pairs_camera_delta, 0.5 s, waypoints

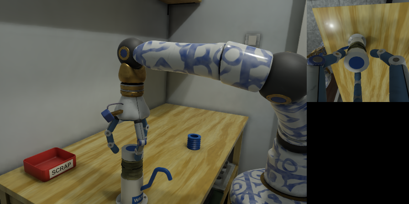R -58 126 607, -3 97 24, -46 -23 86, 66, tips 0 -41 146, 36 20 147, -36 20 147. Base. Camera 428, 3 -97 -24

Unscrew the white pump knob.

position x=+1 y=+0 z=+0 rotation rx=-1.8 ry=+56.7 rz=+13.9 grip=+1 thumb thumb_x=+0 thumb_y=+0 thumb_z=+0 index index_x=+0 index_y=+0 index_z=+0 middle middle_x=+0 middle_y=+0 middle_z=+0 | base forward=+1 left=+0 turn_left=+0.0
